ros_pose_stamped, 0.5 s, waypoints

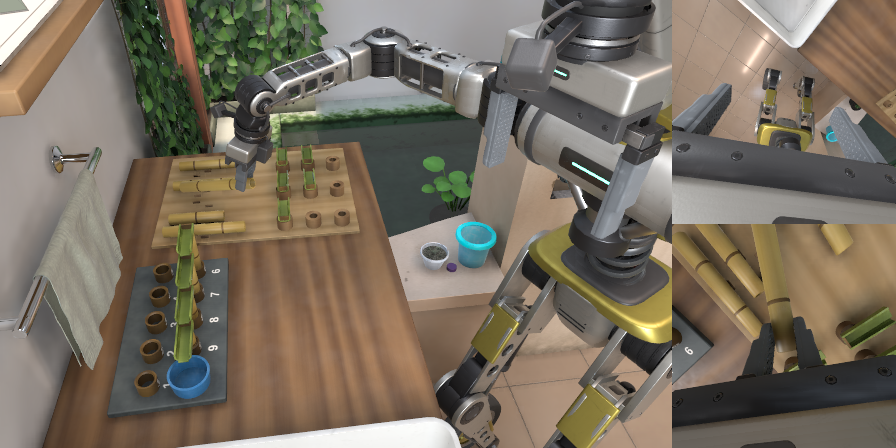R 417 -562 102, 16 -19 -97, -79 -62 0, 22. L 389 109 480, 0 0 -100, 0 -100 0, 110. Base. Camera 737 333 748, -40 -66 -64, -85 53 -2
right_pose: {position: {x: 0.4168, y: -0.5616, z: 0.1018}, orientation: {x: 0.892, y: -0.434, z: 0.113, w: 0.053}}
right_gripper: {position: 0.0224}
left_pose: {position: {x: 0.3885, y: 0.1092, z: 0.4804}, orientation: {x: -1.000, y: -0.001, z: -0.001, w: 0.000}}
left_gripper: {position: 0.1100}
base: {forward: 0.0000, left: 0.0000, turn_left: 0.000}

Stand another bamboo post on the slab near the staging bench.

right_pose: {position: {x: 0.4537, y: -0.4500, z: 0.1933}, orientation: {x: 0.784, y: -0.615, z: -0.063, w: -0.053}}
right_gripper: {position: 0.0100}
left_pose: {position: {x: 0.3886, y: 0.1094, z: 0.4803}, orientation: {x: -1.000, y: -0.001, z: 0.000, w: 0.000}}
